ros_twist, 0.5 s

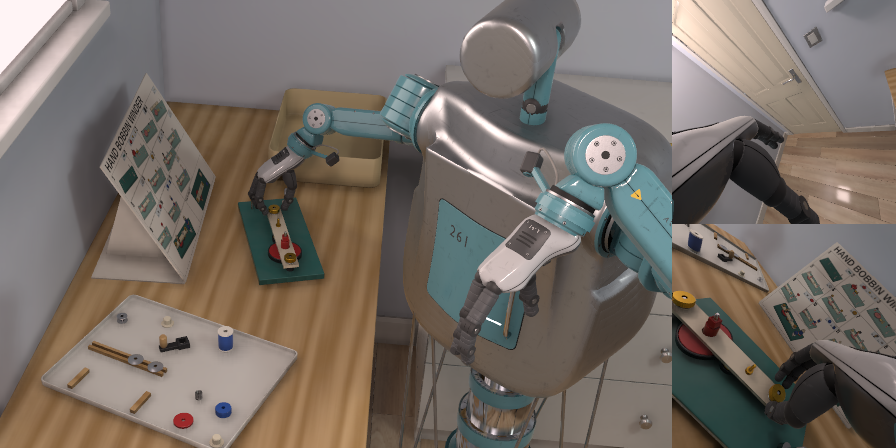R 43 -641 54, 1 0 -100, 92 -39 1, 30, tips 15 24 124, 24 69 125, 7 69 125. L 426 267 504, 0 0 -100, -100 0 0, 96, tips 15 12 123, 21 -106 124, 4 -106 125. Base. Camera 1133 766 1188, -56 -62 -55, -76 65 5

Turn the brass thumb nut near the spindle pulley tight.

right_twist: {linear: {x: -0.002, y: 0.000, z: -0.002}, angular: {x: 0.00, y: 0.00, z: 0.00}}
right_gripper: {position: 0.019}
right_thumb: {thumb_x: 0.000, thumb_y: 0.011, thumb_z: 0.000}
right_index: {index_x: 0.000, index_y: -0.010, index_z: 0.000}
right_middle: {middle_x: 0.000, middle_y: -0.015, middle_z: 0.000}
left_twist: {linear: {x: 0.000, y: 0.000, z: 0.000}, angular: {x: 0.00, y: 0.00, z: 0.00}}
left_gripper: {position: 0.096}
left_thumb: {thumb_x: 0.000, thumb_y: 0.000, thumb_z: 0.000}
left_index: {index_x: 0.000, index_y: 0.000, index_z: 0.000}
left_middle: {middle_x: 0.000, middle_y: 0.000, middle_z: 0.000}
cmd_vel: {linear: {x: 0.000, y: 0.000}, angular: {z: 0.000}}
